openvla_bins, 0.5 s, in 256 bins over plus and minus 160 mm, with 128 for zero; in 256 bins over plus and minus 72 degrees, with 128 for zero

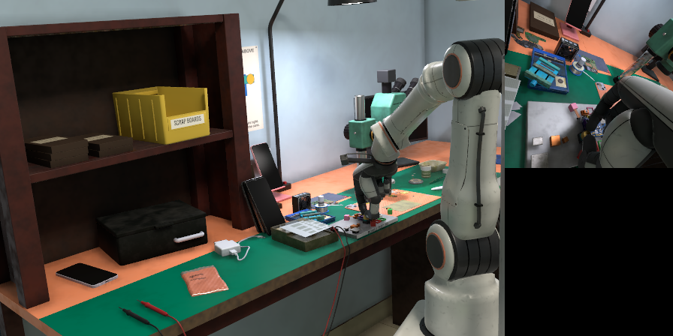R 315 134 1682, 7 96 27, -12 -26 96, 0, tips 21 52 154, 26 81 157, 10 64 89, -15 61 80, -31 59 72. Camera 560, -8 -97 -22

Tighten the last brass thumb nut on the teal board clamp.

127 122 127 128 128 128 3 124 114 134 126 141 134 128 128 128 128 128 128 128 128 128
